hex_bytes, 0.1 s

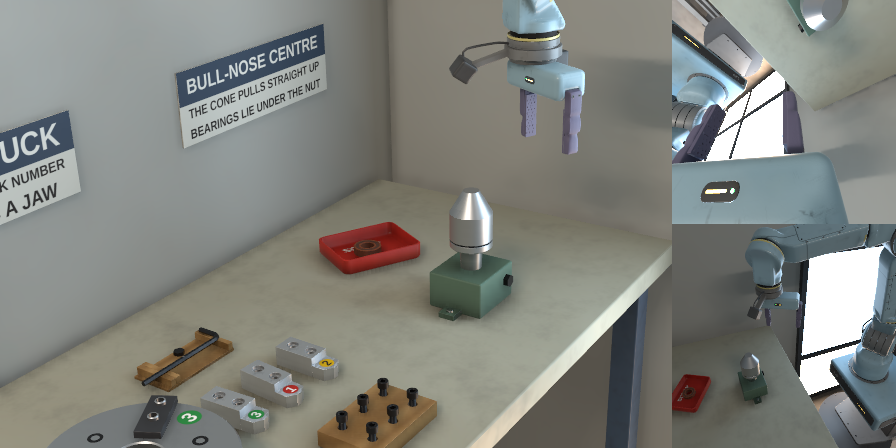R 226 420 1268, 0 100 -1, -44 1 90, 72. Camera 680, -2 39 92, 100 5 0

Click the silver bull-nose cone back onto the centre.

done
